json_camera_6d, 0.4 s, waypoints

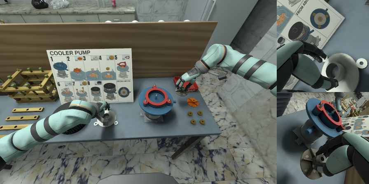R 226 -17 567, -1 65 76, -99 10 -10, 13, tips 14 26 104, 20 51 105, 5 52 105. L -168 112 568, -1 65 76, -13 75 -65, 51, tips 13 -8 105, 20 -71 105, 5 -71 105. Base. Head -2 41. Camera 551, 1 -65 -76
{"right": {"position": [0.226, -0.017, 0.567], "rotation": [0.140, 0.749, -0.647, -0.990, 0.097, -0.103], "gripper": 0.013, "thumb": [0.014, 0.026, 0.104], "index": [0.020, 0.051, 0.105], "middle": [0.005, 0.052, 0.105]}, "left": {"position": [-0.168, 0.112, 0.568], "rotation": [0.991, 0.104, -0.080, -0.131, 0.749, -0.649], "gripper": 0.051, "thumb": [0.013, -0.008, 0.105], "index": [0.020, -0.071, 0.105], "middle": [0.005, -0.071, 0.105]}, "base": [0.000, 0.000, 0.000], "head": [-0.041, 0.717]}

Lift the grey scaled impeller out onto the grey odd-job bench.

{"right": {"position": [0.237, 0.040, 0.642], "rotation": [0.140, 0.753, -0.643, -0.990, 0.101, -0.098], "gripper": 0.000, "thumb": [0.016, 0.043, 0.097], "index": [0.018, 0.043, 0.102], "middle": [0.004, 0.043, 0.101]}, "left": {"position": [-0.168, 0.112, 0.568], "rotation": [0.991, 0.104, -0.080, -0.131, 0.749, -0.649], "gripper": 0.051, "thumb": [0.012, -0.007, 0.105], "index": [0.020, -0.071, 0.105], "middle": [0.005, -0.071, 0.105]}, "base": [0.000, 0.000, 0.000], "head": [-0.040, 0.717]}
